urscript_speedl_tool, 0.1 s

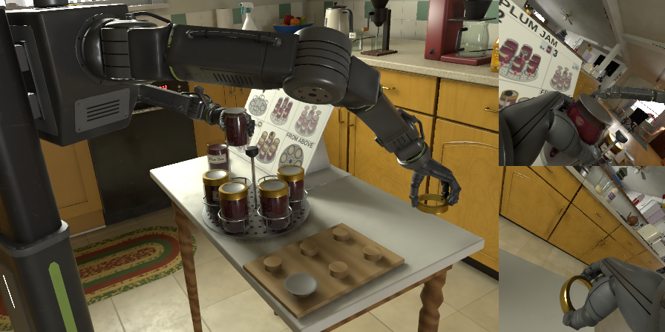R 366 462 843, 1 100 -1, 98 -1 18, 60, tips 13 5 105, 18 77 105, 3 79 105, -11 74 102, -24 74 92. L -57 356 1128, 15 17 -97, -99 0 -16, 56, tips 12 -4 105, 17 -72 105, 3 -73 106, -11 -74 102, -24 -76 91. Base. Camera 532, -3 39 92, 100 7 0

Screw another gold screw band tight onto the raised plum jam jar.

speedl(in_tool([0.204, -0.118, -0.161, -0.13, -0.01, -1.45]), a=5) # right
rq_move(111) # right
set_thumb([0.000, 0.000, 0.000]) # right
set_index([0.000, 0.000, 0.000]) # right
set_middle([0.000, 0.000, 0.000]) # right
set_ring([0.000, 0.000, 0.000]) # right
set_little([0.000, 0.000, 0.000]) # right
speedl(in_tool([0.000, 0.000, 0.000, 0.00, 0.00, 0.00]), a=5) # left
rq_move(126) # left
set_thumb([0.000, 0.000, 0.000]) # left
set_index([0.000, 0.000, 0.000]) # left
set_middle([0.000, 0.000, 0.000]) # left
set_ring([0.000, 0.000, 0.000]) # left
set_little([0.000, 0.000, 0.000]) # left
set_base([0.000, 0.000, 0.00])
